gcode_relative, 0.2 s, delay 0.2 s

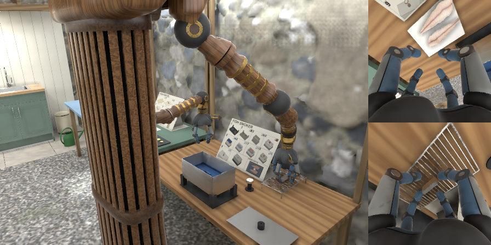R 710 -311 60, 0 -1 -100, 8 100 -1, 64, tips 0 -42 179, 42 0 179, 0 42 179, -41 0 179. L 566 194 189, 0 0 -100, 5 -100 0, 66, tips 0 43 178, 43 0 179, 0 -43 179, -42 0 179. Base. Camera -583 -957 862, 62 72 -32, 75 -66 -4

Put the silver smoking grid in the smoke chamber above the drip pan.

T1 G91 G1 X0.0 Y0.0 Z0.0 A0.0 B0.0 C0.0 S40.9
T1 M100 (thumb) 0.0 9.5 0.0
T1 M100 (index) -9.4 0.0 0.0
T1 M100 (middle) 0.0 -9.1 0.0
T1 M100 (ring) 9.6 0.0 0.0
T2 G91 G1 X0.0 Y0.0 Z0.0 A0.0 B0.0 C0.0 S66.8
